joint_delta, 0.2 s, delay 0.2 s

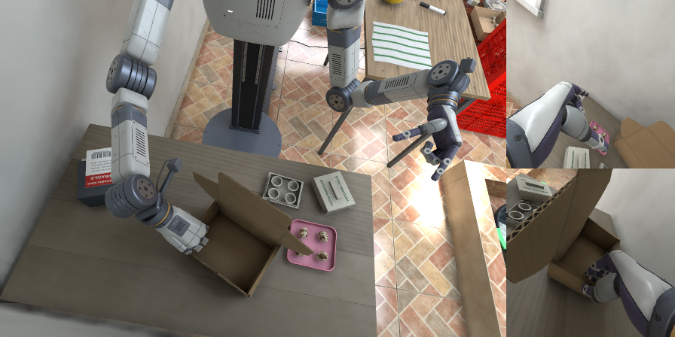R joints 61 8 -42 47 71 -75 -43, 675 -32 871, -13 5 -99, 39 92 0, 4, tips 18 33 125, 27 52 126, 5 53 125, -13 54 120, -27 53 109. L joints 9 18 54 124 62 -85 46, 463 441 1071, 64 -69 -34, -73 -68 -1, 72, tips 15 12 123, 15 -105 124, 6 -44 75, -10 -40 66, -22 -39 60. Torso joints 690. Base. Camera 819 74 1583, -44 1 -90, -16 98 9

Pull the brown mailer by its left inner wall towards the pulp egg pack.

R499503500504502497496496t499523491i493483492m500494497r500500500l500499500 L498501494495503508476487t500488502i500517502m500500500r500500500l500500500
